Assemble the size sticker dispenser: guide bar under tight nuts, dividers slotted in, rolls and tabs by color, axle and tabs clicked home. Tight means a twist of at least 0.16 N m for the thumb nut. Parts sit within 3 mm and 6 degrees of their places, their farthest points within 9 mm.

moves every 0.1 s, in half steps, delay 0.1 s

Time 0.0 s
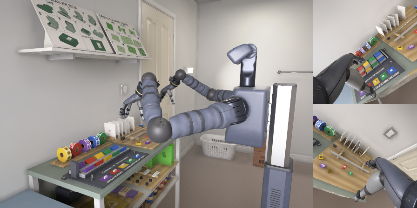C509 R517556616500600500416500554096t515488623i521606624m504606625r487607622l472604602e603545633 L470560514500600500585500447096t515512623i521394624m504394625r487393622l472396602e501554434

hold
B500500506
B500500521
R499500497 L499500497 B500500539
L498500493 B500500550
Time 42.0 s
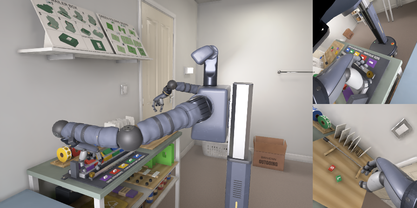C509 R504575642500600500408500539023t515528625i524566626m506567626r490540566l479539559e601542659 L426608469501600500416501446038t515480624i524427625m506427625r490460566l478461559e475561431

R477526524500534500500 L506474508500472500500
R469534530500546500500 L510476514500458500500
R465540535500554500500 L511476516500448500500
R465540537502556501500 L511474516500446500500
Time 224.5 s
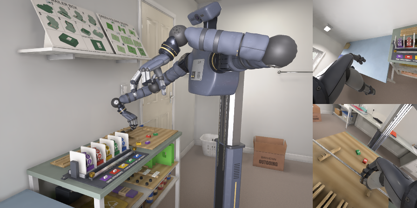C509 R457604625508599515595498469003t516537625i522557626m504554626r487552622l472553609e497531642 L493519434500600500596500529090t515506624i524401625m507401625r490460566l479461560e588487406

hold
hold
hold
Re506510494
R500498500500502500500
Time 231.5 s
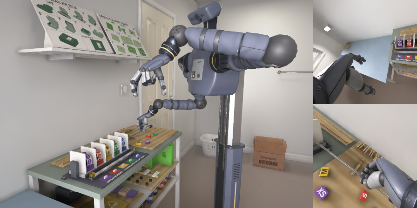C509 R473606610492599485405497531003t516537625i522557626m504554626r487551622l472553609e579559626 L493519434500600500596500529090t515506624i524401625m507401625r490460566l479461560e588487406

R475498449e463514496
R474498447e461516489
R474500447e463518477
R474500445e458516486
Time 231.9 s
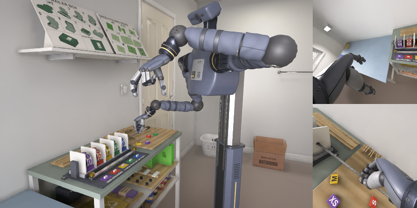C509 R468606600492599485405497531003t516537625i522557626m504554626r487551622l472553609e573563623 L493519434500600500596500529090t515506624i524401625m507401625r490460566l479461560e588487406

R474498445e457514490
R474498447e460514476
R472500446e456512479
R472500446e451508488
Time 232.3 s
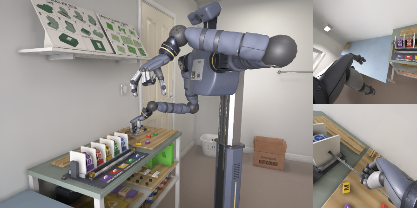C509 R462606588492599485405497531003t516537625i522557626m504554626r487551622l472553609e564566619 L493519434500600500596500529090t515506624i524401625m507401625r490460566l479461560e588487406

R474498447e454508485
R474498447e451506488
R474498447e451506483
R474500447e452504480
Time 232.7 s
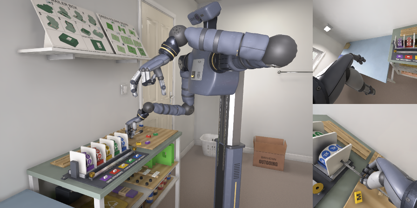C509 R457606578492599485405497531003t516537625i522557626m504554626r487551622l472553609e554568616 L493519434500600500596500529090t515506624i524401625m507401625r490460566l479461560e588487406

R474500447e450502485
R479498455e458500486
R484498467
R491498482
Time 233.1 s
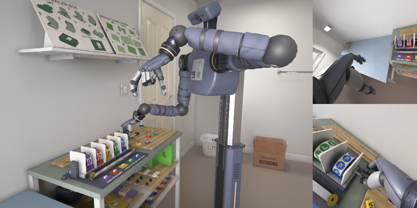C509 R451606565492599485405497531003t516537625i522557626m504554626r487551622l472553609e544569612 L493519434500600500596500529090t515506624i524401625m507401625r490460566l479461560e588487406

hold
hold
hold
hold
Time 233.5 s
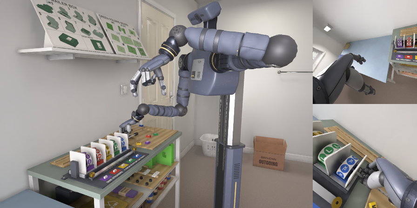C509 R450606563492599485405497531003t516537625i522557626m504554626r487551622l472553609e543569610 L493519434500600500596500529090t515506624i524401625m507401625r490460566l479461560e588486406

R500502500t500505498i500497499m500499499r500499500
Rt501500500i500499500m500499500r500499500
Rt500499500i500502500m500502500r500502500l500502500
R501500503t500498500i500503500m500503500r500503500l500503500
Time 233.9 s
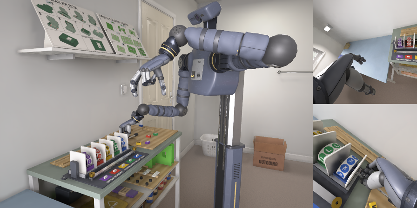C509 R450606563492599485405497531005t516536625i522557627m504554627r487551622l472553609e543569610 L493519434500600500596500529090t515506624i524401625m507401625r490460566l479461560e588486406

R508500513497500501500t500497500i500504500m500504500r500505500l500505500
R515500530493502502500t499493500i500507500m500510500r500508499l500507500
R526502553489506503500t499486500i499513499m500513499r500519500l501513500
R537502573485508506500t499489500m500513499r500515500l499515500
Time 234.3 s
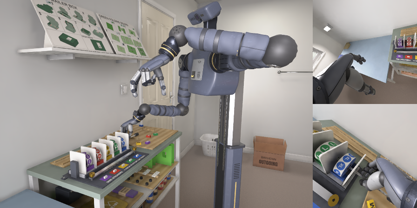C509 R452606567491598481405498532017t515530625i522563626m504562626r487559621l472560609e545568613 L493519434500600500596500529090t515506624i524401625m507401625r490460566l479461560e588486406

R545502585481508506500r500510500l500512500
R549502592479508506500l500507500
R549502594479510506500
R547504592481510506500e575450572
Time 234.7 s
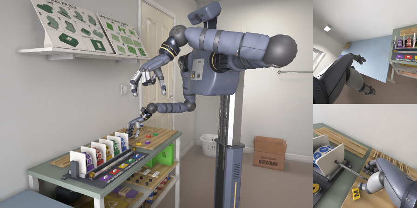C509 R461606585486594469408498538036t515521625i521572626m504572625r487572622l472574609e561564627 L493519434500600500596500529090t515506624i524401625m507401625r490460566l479461560e588486406

R545504587481508506500
R540504575484508505500
R528502541488506504500
R518502504491504503500
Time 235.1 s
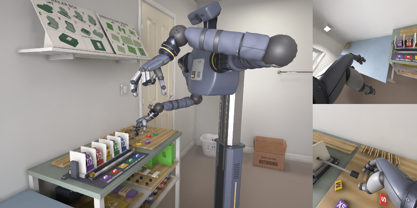C509 R470607602479588458410500544036t515521625i521573626m504572625r487573622l472575609e575553641 L493519434500600500596500529090t515506624i524401625m507401625r490460566l479461560e588486406

R517500480
R521500475
R516500482
R509502492
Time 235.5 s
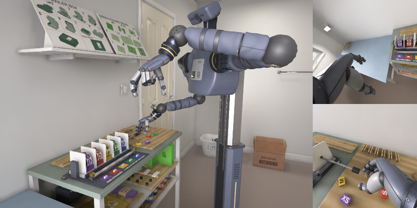C509 R474607599478587455411500545036t515521625i521573626m504572625r487573622l472575609e581552639 L493519434500600500596500529090t515506624i524401625m507401625r490460566l479461560e588486406

hold
R500500500
hold
hold
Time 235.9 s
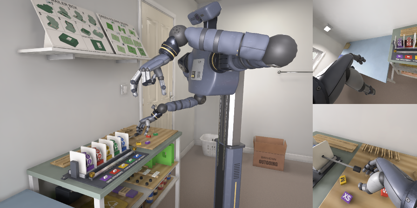C509 R475607598478587455411500545036t515521625i521573626m504572625r487573622l472575609e582552638 L493519434500600500596500529090t515506624i524401625m507401625r490460566l479461560e588486406

R501500498
hold
hold
hold
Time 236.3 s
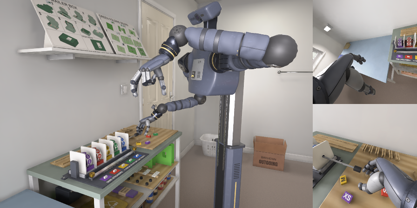C509 R475607598478587455411500545036t515521625i521573626m504572625r487573622l472575609e582552637 L493519434500600500596500529090t515506624i524401625m507401625r490460566l479461560e588486406

hold
R492500487
R484500472
R479500457
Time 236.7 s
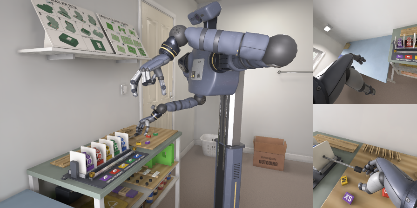C509 R474607596478587455411500545036t515521625i521573625m504572625r487573622l472575609e581553637 L493519434500600500596500529090t515506624i524401625m507401625r490460566l479461560e588486406

R475500449
R472500444
R472500444
R474500447i501500500
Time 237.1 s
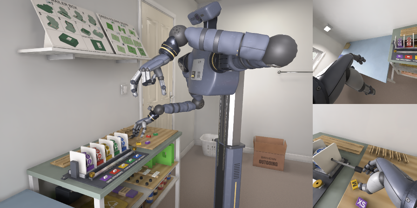C509 R468607585478587455411500545036t515521625i521572625m504572625r487573622l472575609e576559628 L493519434500600500596500529090t515506624i524401625m507401625r490460566l479461560e588486406

R474500447
R474500447e464520469
R474500447e456516487
R477500456e459512490
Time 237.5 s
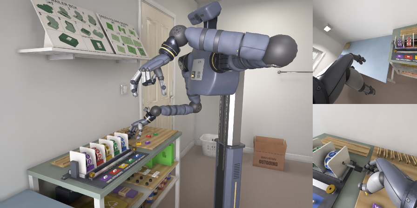C509 R462607574478587456411500545036t515521625i521572625m504572625r487573622l472575609e570565619 L493519434500600500596500529090t515506624i524401625m507401625r490460566l479461560e588486406

R482500466e468508494
R490498480e480504497
Re491500501
R500500500
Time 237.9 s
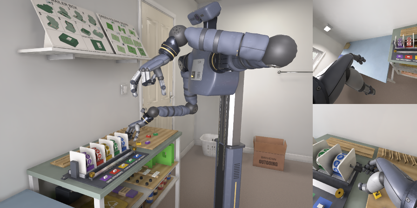C509 R459607568478587456411500545036t515521625i521572625m504572625r487573622l472575609e563567618 L493519434500600500596500529090t515506624i524401625m507401625r490460566l479461560e588487406

hold
hold
hold
hold
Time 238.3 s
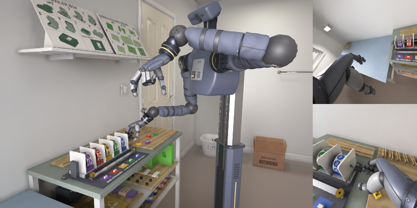C509 R459607568478587455411500545036t515521625i522572625m504572625r487573622l472575609e563566618 L493519434500600500596500529090t515506624i524401625m507401625r490460566l479461560e588486406

R500500500
R495500490
R490498480
R487498475i499500500e482506485
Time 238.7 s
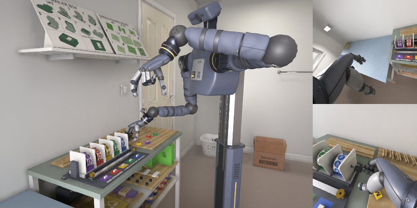C509 R459607566478587455411500545036t515521625i521572625m504572625r487573622l472575609e562567618 L493519434500600500596500529090t515506624i524401625m507401625r490460566l479461560e588486406

R486500472e477506492
R487502470e475504494
R486502466i501502501e475504494
R486502461i503503501e478504490
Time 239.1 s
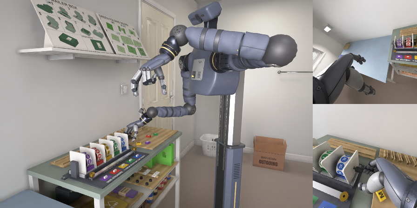C509 R457607564477587457411500547036t515521625i517571625m504572625r487573622l472575609e558568616 L493518435500600500596500528090t515506624i524401625m507401625r490460566l479461560e587487406

R486504459i505502501 L495506490
R486504459 L496506488
Ri507502502
Ri508502502
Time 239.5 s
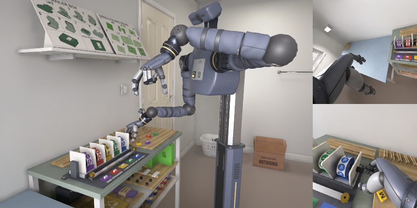C509 R456607563476588458412500548036t515521625i516572624m503573625r487573622l472575609e557568614 L494518435500600500596500528090t515506624i524401625m507401625r490460566l479461560e588487406

Ri509502502
hold
R489504465i510502502
R500504487
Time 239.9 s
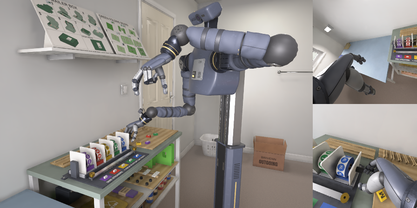C509 R456607564476588459413500549036t515521625i517571624m504572625r487573622l472575609e557568614 L494518435500600500596500529090t515506624i524401625m507401625r490460566l479461560e588487406

R510504508i510502502
R508502513i508501501 L491506490
R503500511
R484498516i502500500 L499500502
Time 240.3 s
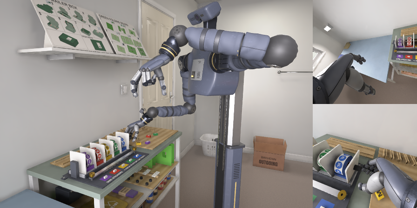C509 R458607566478587456411500546037t515521625i526573626m504572625r487573622l472575609e559567619 L493519433500600500596500529090t515506624i524401625m507401625r490460566l479461560e588487406

R465498522 L501498504
R468500513500500500500i498500500
R481500494i495499499 L496500501
R486496472i495499499
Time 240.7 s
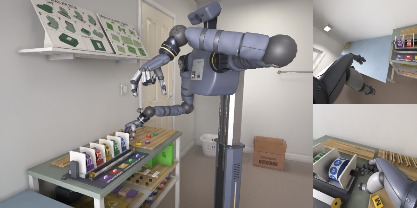C509 R453607569478587455411501545037t515521625i526573626m504572625r487573622l472575609e555566621 L492519434500600500596500529090t515506624i524401625m507401625r490460566l479461560e588487406

R482492460 L503500499
R487494468
Ri499500500 L503500497
hold
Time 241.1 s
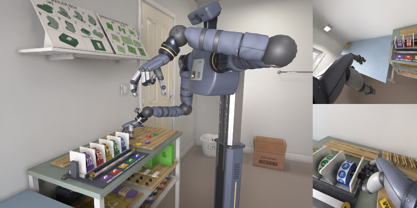C509 R450606563478587456411500546036t515521625i522572625m504572625r487573622l472575609e552568616 L492519434500600500596500529090t515506624i524401625m507401625r490460566l479461560e587487406

R499500502
R500500500t500506500i500496500m500495500r500496500l500496500
Rt500507500i500495500r500495500l500495500
Rt500507500i500495500m500495500r500495500l500495500
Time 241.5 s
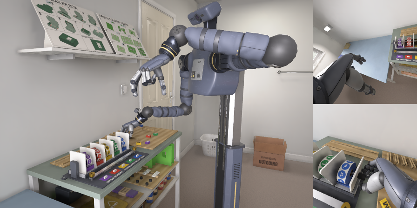C509 R450606563478587456411500546031t515524625i521570625m504570626r487570622l472573609e552568616 L493519434500600500596500529090t515506624i524401625m507401625r490460566l479461560e588487406

Rt500506500i500495500m500494500r500495500l500495500
Rt500506500i500495500m500495500r500495500l500495500
Rt500506500i500497500m500494500r500495500l500495500
Ri500500499m500499500r500495500l500494500
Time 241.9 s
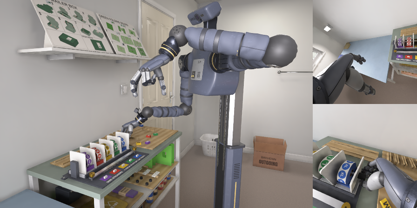C509 R450606563478587456411500546018t515531625i521565626m504564626r487564622l472566609e552568616 L493519434500600500596500529090t515506624i524401625m507401625r490460566l479461560e588487406

Rt501508497i500495498m501498498r500495500l500494500
Rt501515494i500491497m501496497
Rt502520492i499487497m500493497
Rm500493498
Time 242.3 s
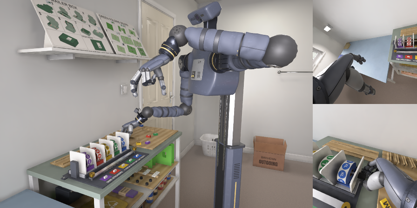C509 R450606562478587456411500546015t515534624i521564625m504564625r487558622l472560609e552568616 L493519434500600500596500529090t515506624i524401625m507401625r490460566l479461560e588487406

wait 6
R501500504
R504500508e499496515
Re497496514
hold
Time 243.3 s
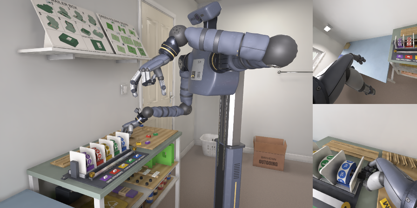C509 R450606563478587456411500545015t516534624i521564626m504563626r487558622l472559609e552568616 L493519433500600500596500529090t515506624i524401625m507401625r490460566l479461560e588487406

hold
R501500503t500514495i500491497m500495498
R500500500t500505498i500497499m500498499
R500500500t500499500i500501500m500501500r500501500l500501500
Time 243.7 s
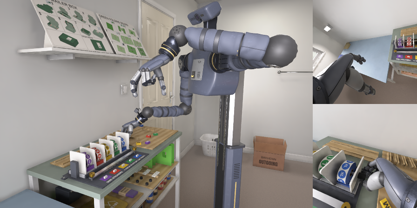C509 R450606563478587456411500545016t515533624i521564626m504563626r487558622l472559609e551568617 L493519433500600500596500529090t515506624i524401625m507401625r490460566l479461560e588487406

Rt500498500i500502500m500502500r500503500l500503500
R502496501t500497500i500503500m500504500r500504500l500504500
R503492505t500497500i500504500m500504500r500505500l500505500
R506482513t500494500i500504500m500504500r500509500l500509500
R512470521i500502500l500508500
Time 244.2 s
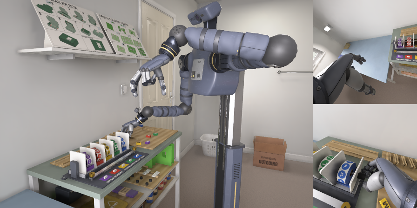C509 R450605563478587456411500546023t515529624i521568626m504567626r487562622l472564609e551568617 L493519434500600500596500529090t515506624i524401625m507401625r490460566l479461560e588487406

R514460528
R514460528i500499500
R509472518
R504488508
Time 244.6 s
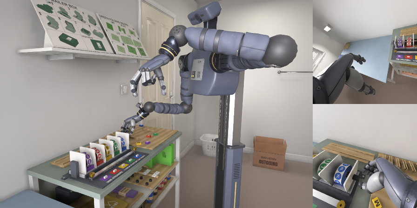C509 R453598568478587456411500546030t515525624i521570626m504570626r487570622l472571609e553566622 L493519434500600500596500529090t515506624i524401625m507401625r490460566l479461560e588487406

R499496502
hold
hold
hold
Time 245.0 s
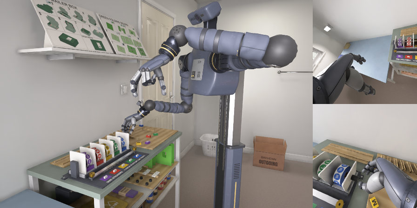C509 R453596569478587456411500546030t515525624i521569626m504570626r487570622l472571609e554566623 L493519434500600500596500529090t515506624i524401625m507401625r490460566l479461560e588487406

hold
Rt500496501i500505501m500502500r500499500
Rt499485502i501517502m501511501r501487493l502495499
Rt499473501i502527501m502524502r502474476l506477488
Rt500470498i502526498m502531500r502472456l507467469
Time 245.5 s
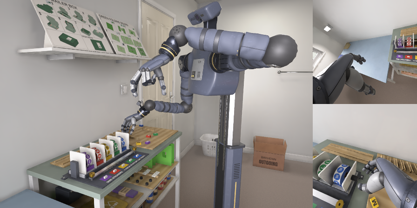C509 R453596569478587456411500546049t515515626i522581628m504577626r488561617l473567608e554566623 L493519434500600500596500529090t515506624i524401625m507401625r490460566l479461560e588487406

Rt501478496i502519496m502524498r502485459l504477459
Rr501498472l501492467
Rr500501491l500500485
Ri500504499r500500498l501500496
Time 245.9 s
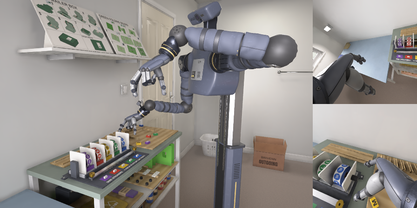C509 R453596569478587456411500546096t515489623i524603625m506605625r490540569l478538565e554566623 L493519434500600500596500529090t515506624i524401625m507401625r490460566l479461560e588487406

Rm500501500r500500498l501500498
Rr500500498
Rl500500498
Rr500501499l500500498
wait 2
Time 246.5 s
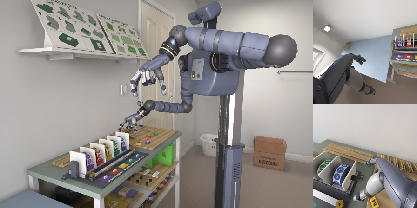C509 R453596569478587456411500546096t515488623i524606624m506606625r490540566l479539560e554566623 L493519434500600500596500529090t515506624i524401625m507401625r490460566l479461560e588487406

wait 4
R503492503503490499500t500508502i500494501m500497500
R505486504504478499500t500518502i500486501m500488500
R506488506507464498500t500517501i500486500m500488500
R508492507509454497500t500512500i500489500m500488500
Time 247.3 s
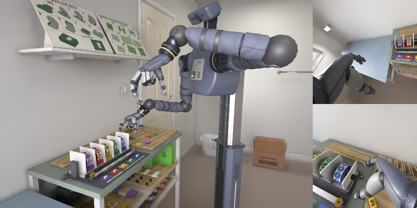C509 R454595569481588456408500539089t515496624i524598626m506602625r490540566l479538560e552564627 L493519433500600500596500529090t515506624i524401625m507401625r490460566l479461560e588487406

R508494509511448497500t499512500i500488500m500488500
R510498508511444497500t499513500i500487500m500488500 L499500502
R511500506513442500500t500507500i500488500m500488500
R511502506513442500500t500503500i500495500m500490500
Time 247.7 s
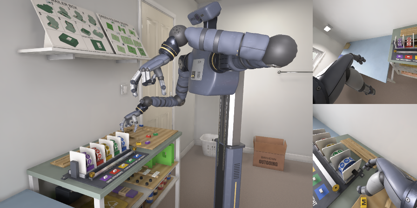C509 R456594571499591460400500502054t515514625i524581625m506585625r490540566l479538560e542554644 L493519434500600500596500529090t515506624i524401625m507401625r490460566l479461560e588487406

R513504506512444502500t500502500i500497500m500495500
R513504506511444504500t500498500i500499500m500499500
R513506504511444506500t501505499i500496499m500498499r500500499l500501499
R513506506511444506500t500502500i500499500m500498500r500499500l500501500
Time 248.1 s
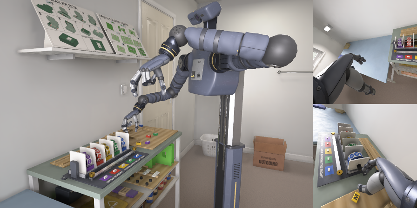C509 R460595573512595471408500461044t515517624i524575625m506576625r490540566l479538560e530541656 L493519434500600500596500529090t515506624i524401625m507401625r490460566l479461560e588487406

R515508505510444508500t500506500i500498500m500497500r500500499l500500499
R515508505509442510500t500499500i500501500m500501500r500500501l501500500
R515510505509442510500t500499500i500501500m500501500l501500500
R515512505508444509500
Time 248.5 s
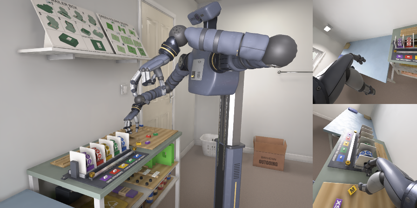C509 R463597574516598485432500427037t515521624i524573625m506574625r490540566l479539559e521533659 L493519434500600500596500529090t515506624i524401625m507401625r490460566l479461560e588487406

R515514505505444510500m500499500
R515514505504442512500
R517518506504442514500r500500499
R516522508502444513500
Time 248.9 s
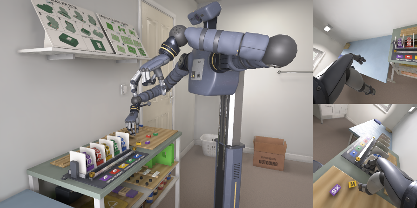C509 R466600576512599496468500405040t515519624i524574625m506575625r490540567l479539560e517531657 L493519434500600500596500529090t515506624i524401625m507401625r490460566l479461560e588487406

R516526508502444513500
R516528508500446513500
R513532506499458510500
R507532504500472506500
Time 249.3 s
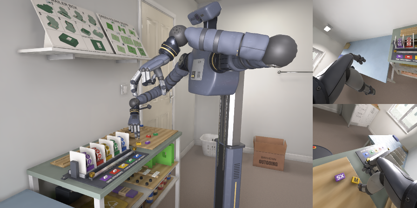C509 R469605578503600500509500400040t515519624i524574625m506574625r490540566l479539559e515534655 L493519434500600500596500529090t515506624i524401625m507401625r490460566l479461560e588487406

R504524501499484504500
R502512501
R502506501
hold
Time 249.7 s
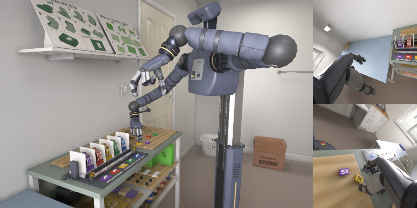C509 R470610578500600500523500403040t515519624i524574625m506574625r490540566l479539559e515536653 L493519434500600500596500529090t515506624i524401625m507401625r490460566l479461560e588487406

hold
hold
hold
R501512503503500499500t500505500i500496500m500495500
R501526504
